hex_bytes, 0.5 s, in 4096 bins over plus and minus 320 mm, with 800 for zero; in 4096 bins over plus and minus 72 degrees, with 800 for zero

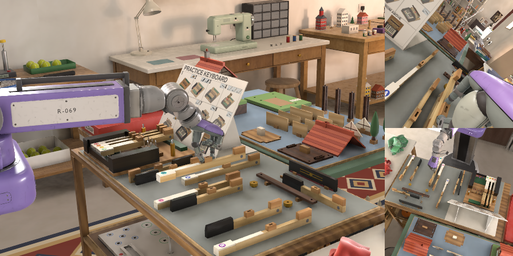R 25 574 1468, 1 100 -1, 85 0 52, 5, tips 16 27 122, 16 63 122, 7 32 70, -8 29 64, -17 31 56. Base. Camera 714, -1 31 95, 100 4 0

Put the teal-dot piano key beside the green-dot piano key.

B688117FA7F7802804FFF800800800800800800800800800800800800800800800800800800
